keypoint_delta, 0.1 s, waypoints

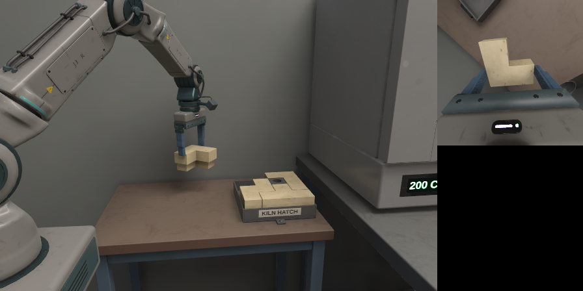R -93 280 963, 0 100 0, -50 0 -87, 98. Base. Camera 1250, -1 28 96, 100 3 0

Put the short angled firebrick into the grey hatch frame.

R532499494485500497516501504 B500500500
